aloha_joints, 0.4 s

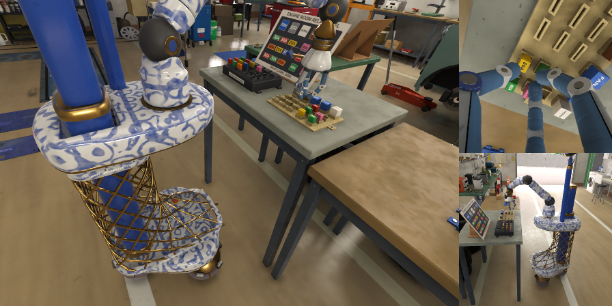R joints -18 45 -59 99 43 63 -56, 496 -185 941, 0 0 -100, 100 1 0, 16, tips 0 -28 147, 8 5 147, -9 5 147. Torso joints 533. Base. Camera -129 -655 1254, 44 64 -63, 85 -52 7
[-0.312, 0.780, -1.034, 1.726, 0.752, 1.091, -0.983, 0.11, 0.000, -0.028, 0.147, 0.008, 0.005, 0.147, -0.009, 0.005, 0.147, 0.533, 0.000, 0.000, 0.000]

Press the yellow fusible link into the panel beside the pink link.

[-0.248, 0.838, -0.969, 1.747, 0.808, 1.011, -1.042, 0.11, 0.000, -0.028, 0.147, 0.008, 0.004, 0.147, -0.008, 0.004, 0.147, 0.533, 0.000, 0.000, 0.000]
